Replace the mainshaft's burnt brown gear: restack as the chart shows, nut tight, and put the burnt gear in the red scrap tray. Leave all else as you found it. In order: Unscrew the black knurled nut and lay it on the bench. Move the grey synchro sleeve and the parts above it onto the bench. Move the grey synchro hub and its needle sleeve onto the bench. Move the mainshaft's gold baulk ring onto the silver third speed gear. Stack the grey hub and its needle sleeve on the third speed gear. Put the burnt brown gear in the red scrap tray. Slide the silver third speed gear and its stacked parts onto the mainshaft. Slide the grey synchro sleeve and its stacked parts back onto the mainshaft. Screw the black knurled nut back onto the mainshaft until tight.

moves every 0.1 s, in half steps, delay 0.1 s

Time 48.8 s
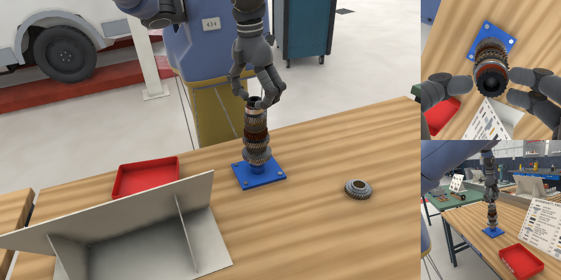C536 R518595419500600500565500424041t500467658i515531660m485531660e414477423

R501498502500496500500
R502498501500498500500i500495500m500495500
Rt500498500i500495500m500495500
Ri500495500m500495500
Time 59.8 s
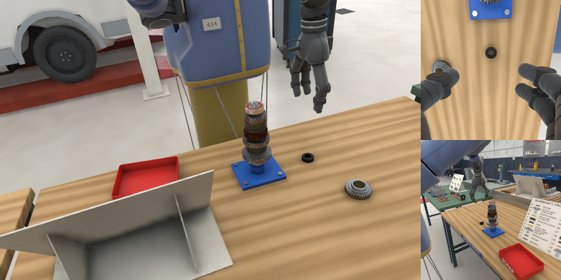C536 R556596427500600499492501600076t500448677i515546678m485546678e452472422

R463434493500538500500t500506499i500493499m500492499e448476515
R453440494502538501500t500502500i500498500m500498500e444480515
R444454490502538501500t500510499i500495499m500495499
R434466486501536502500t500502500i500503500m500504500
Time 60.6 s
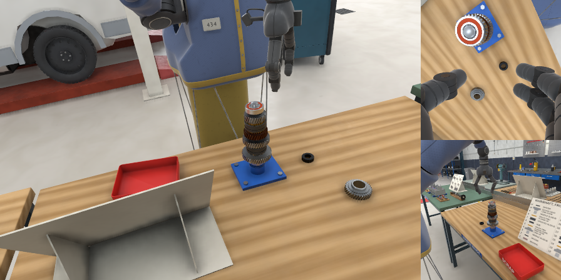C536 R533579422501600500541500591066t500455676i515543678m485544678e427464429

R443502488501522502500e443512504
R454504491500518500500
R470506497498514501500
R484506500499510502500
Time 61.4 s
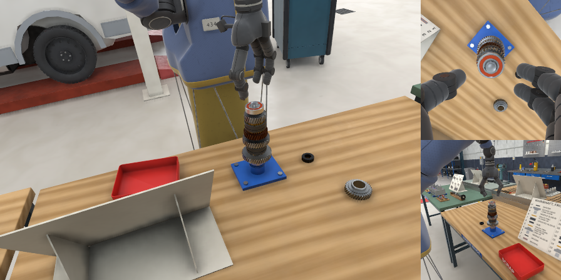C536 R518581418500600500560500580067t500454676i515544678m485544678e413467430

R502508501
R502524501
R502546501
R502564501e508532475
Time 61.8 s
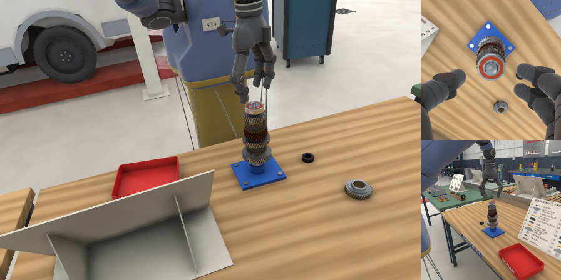C536 R518585418500600500560500580067t500454676i515544678m485544678e413468429

R501574502
R501570502
R501566502
R501556504
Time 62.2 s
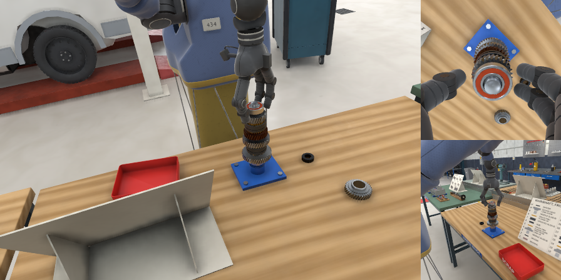C536 R518601418500600500560500580067t500454676i515544678m485544678e416475423

R503538503e505522486
R503520503
R501506502
hold
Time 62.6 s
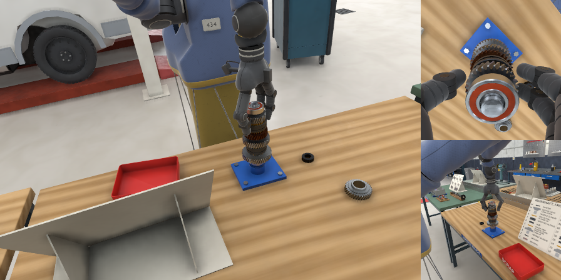C536 R518609418500600500560500580067t500454676i515544678m485544678e418480420

R501498502
hold
Rt500504500i500496500m500496500
Rt500505500i500495500m500495500
Rt500505500
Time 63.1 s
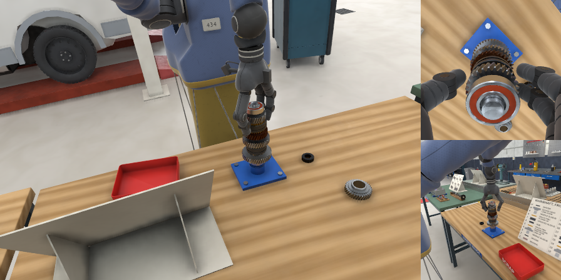C536 R518609418500600500560500580066t500455676i515543678m485544678e418481420

Rt500505500i500495500m500495500
Rt500505500i500495500m500495500
Rt500505500i500495500m500495500
Rt500501500i500501500m500495500
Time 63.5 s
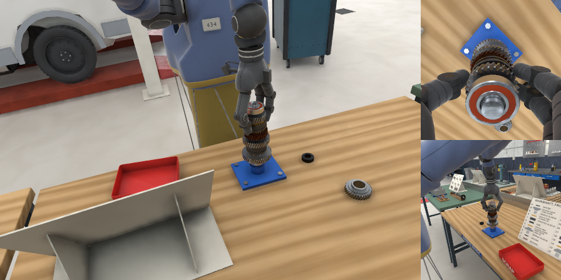C536 R518609418500600500560500580054t500461677i515538678m485538678e418481420

Rt500504499i500497499m500497499
Rt500514497i500490498m500491498
Rt500523493i500482496m500484496
Rt500525492i500481495m500482495
Rt500525492i500480495m500481495
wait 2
R502484501
R502470501
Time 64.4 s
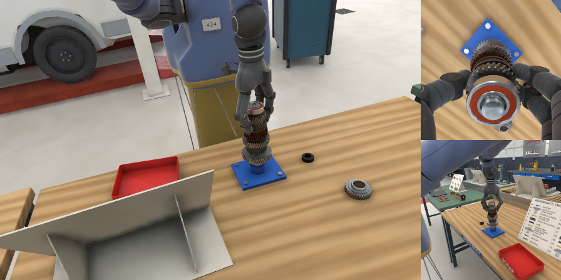C536 R518609418500600500560500580049t500464676i515536678m485536678e417481420

R503444503
R501418504
R501402504e484452535
R504402499e491450535
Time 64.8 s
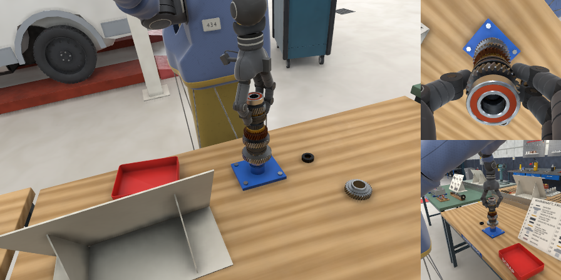C536 R518599418500600500560500580049t500464676i515536678m485536678e415476423

R514414476e505462526
R527428445e522474513
R537452420e541488498
R544478406e552500486
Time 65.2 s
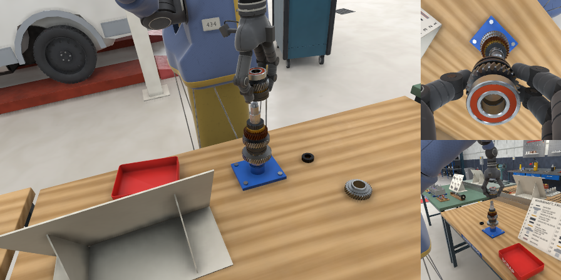C536 R520582412500600500560500580049t500464676i515536678m485536678e416467429

R544508406e558516477
R539532411e556530469
R531560430e548544463
R525582444e541554458
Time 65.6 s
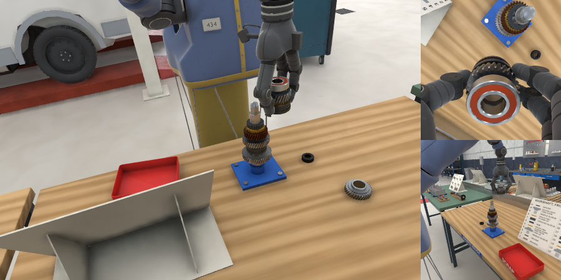C536 R529583392500600501560499580049t500464676i515536678m485536678e428469425

R519596460e531560459
R513602472e525564460
R510604483e519566462
R507606488e518568464
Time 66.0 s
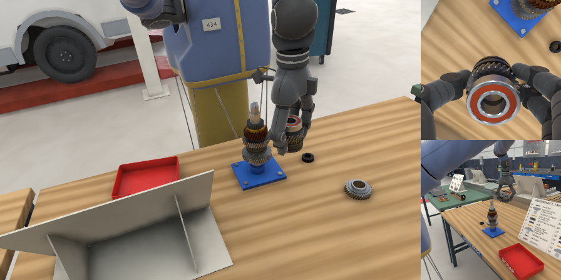C536 R534606381499600501560499580049t500464676i515536678m485536678e437485415

R506606492e516572465
R503608497e516572467
R502606499e515568471
R502602501e514570474
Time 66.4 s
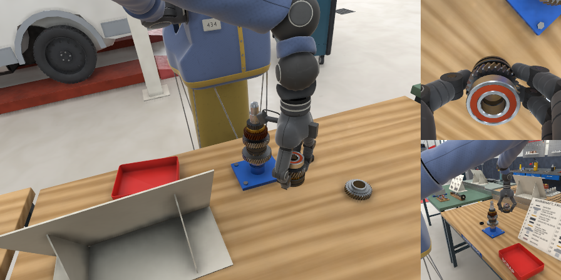C536 R535627379499600501560500580049t500464676i515536678m485536678e440495410

R501588504e513564478
R501570504e510552483
R501544504e505536488
R501524504e504524493
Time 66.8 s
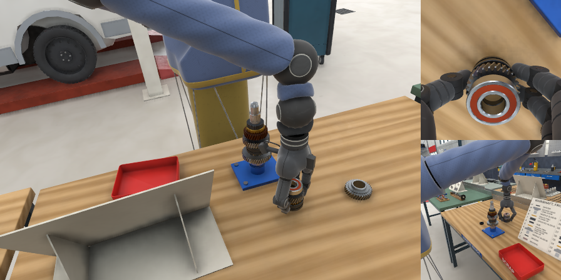C536 R535647379500600501560500580049t500464676i515536678m485536678e443507405

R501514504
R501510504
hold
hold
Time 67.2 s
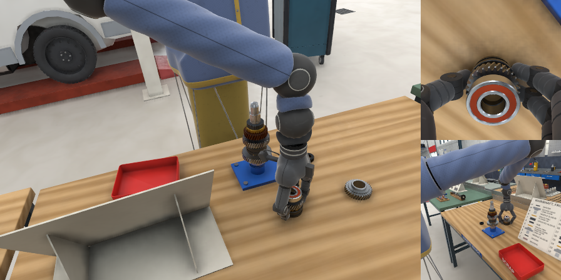C536 R535653379500600500560500580049t500465676i515536677m485536677e444511404

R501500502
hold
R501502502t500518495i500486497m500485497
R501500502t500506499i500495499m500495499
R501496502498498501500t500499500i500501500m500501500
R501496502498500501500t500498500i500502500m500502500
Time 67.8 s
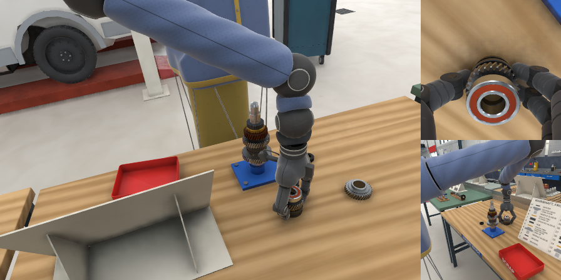C536 R535652379500600500560500580049t500464676i515536677m485536678e444511404

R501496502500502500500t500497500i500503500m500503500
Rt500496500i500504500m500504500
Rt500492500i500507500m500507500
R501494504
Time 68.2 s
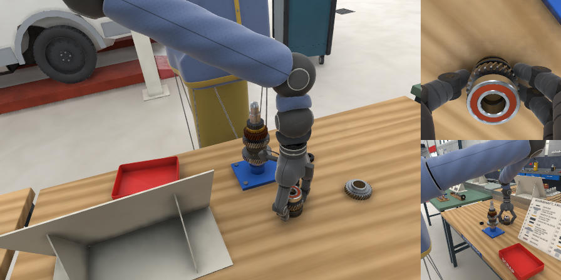C536 R535652379500600500560500580056t500461676i515539678m485539678e443511404

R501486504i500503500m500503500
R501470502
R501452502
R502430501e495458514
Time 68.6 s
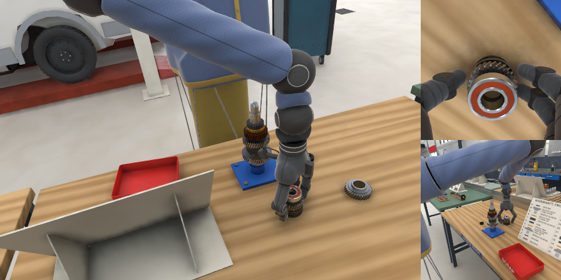C536 R535650379500600500560500580067t500454676i515544678m485544678e443509405

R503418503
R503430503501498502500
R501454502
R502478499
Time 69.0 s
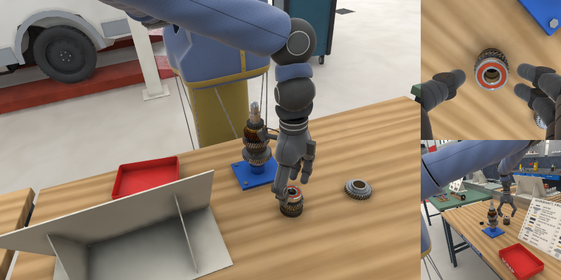C536 R535635379500600500560500580068t500454676i515544678m485544678e441500408

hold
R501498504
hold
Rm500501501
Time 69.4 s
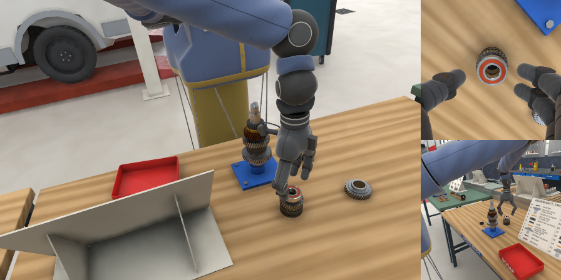C536 R535632379500600500560500580068t500454676i515544678m485544678e441498408

Rt500493502i500507502m500507502
Rt500481505i500520504m500521504
Rt500464503i500536503m500535502
Rt500463499i500536499m500536499
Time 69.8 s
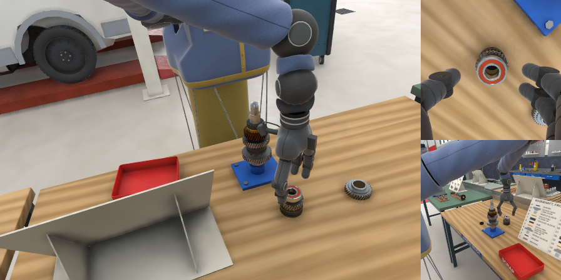C536 R535632379500600500560500580094t500441680i515557681m485558681e441498408

Rt500473496i500522497m500522497
Ri500513497m500513497
hold
Ri500504499
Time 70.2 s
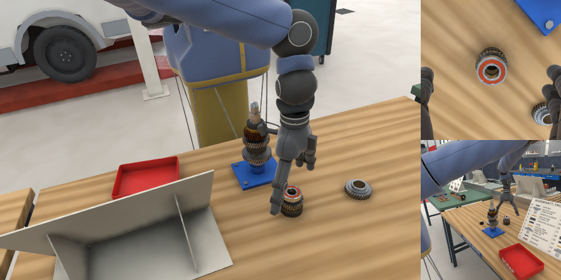C536 R535632379500600500560500580152t500409677i515588679m485589679e441498408

R501496502t500504499i500496499m500497499
R501488502t500512500i500488500m500488500
R501476502500496500500
R502458501500490500500t500510499i500489499m500489499
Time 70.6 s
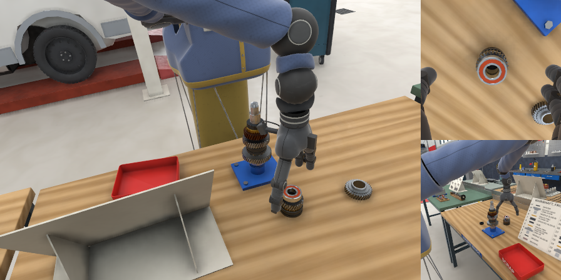C536 R535631379500600500559500580143t500416677i515582679m485582679e441498409

R503438503500486500500t500508499i500489499m500489499e498462515
R503418503500482500500t500506500i500489500m500489500e497448521
R501406504498478501500t500506500i500488500m500488500e494444526
R500400506500476500500t500506500i500487500m500487500e493442531
